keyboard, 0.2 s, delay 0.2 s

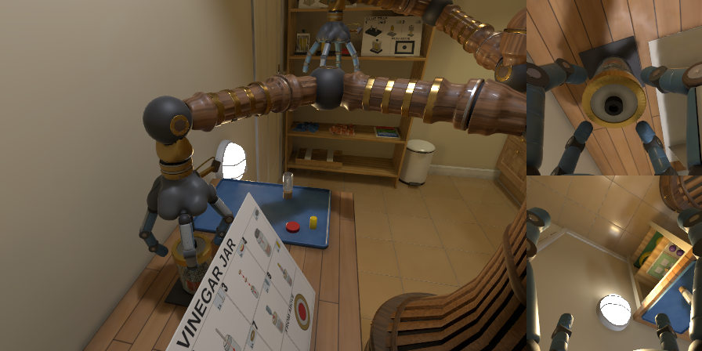R 273 226 1263, 0 100 0, -50 0 -87, 195, tips 0 -110 179, 109 0 179, 0 109 179, -109 0 179. L -167 447 485, 0 100 0, 97 0 26, 97, tips 0 58 178, 59 0 179, 0 -59 179, -59 1 178. Base. Camera 586, -1 50 87, 100 2 0

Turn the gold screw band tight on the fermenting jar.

L> x9 thumb 0 -1 0 index -1 0 0 middle 0 2 0 ring 1 0 0
